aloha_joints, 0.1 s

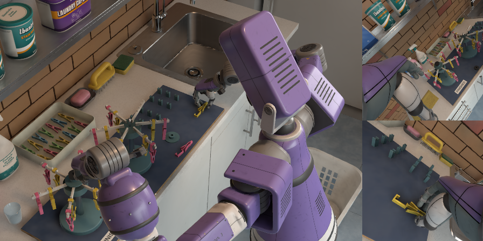R joints 48 78 -63 96 56 -34 34, 441 -428 27, 0 0 -100, 100 -4 0, 19, tips 15 30 124, 24 64 126, 7 64 125, -10 40 66. L joints 91 82 -29 101 102 -105 1, 329 399 449, 0 0 -100, -92 39 0, 90, tips 15 6 124, 23 -99 125, 6 -99 125, -10 -40 66. Torso joints 533. Base. Camera -263 1072 1477, 35 -65 -68, -88 -48 1
[1.588, 1.438, -0.513, 1.768, 1.779, -1.826, 0.019, 0.94, 0.015, 0.006, 0.124, 0.023, -0.099, 0.125, 0.006, -0.099, 0.125, -0.010, -0.040, 0.066, 0.830, 1.370, -1.099, 1.681, 0.978, -0.600, 0.598, 0.20, 0.015, 0.030, 0.124, 0.024, 0.064, 0.126, 0.007, 0.064, 0.125, -0.010, 0.040, 0.066, 0.533, 0.000, 0.000, 0.000]

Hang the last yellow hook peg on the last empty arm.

[1.588, 1.437, -0.513, 1.768, 1.779, -1.826, 0.019, 0.94, 0.015, 0.006, 0.124, 0.024, -0.099, 0.126, 0.006, -0.100, 0.126, -0.010, -0.041, 0.066, 0.831, 1.370, -1.098, 1.682, 0.978, -0.600, 0.598, 0.14, 0.015, 0.034, 0.125, 0.024, 0.058, 0.126, 0.007, 0.059, 0.125, -0.010, 0.040, 0.067, 0.533, 0.000, 0.000, 0.000]
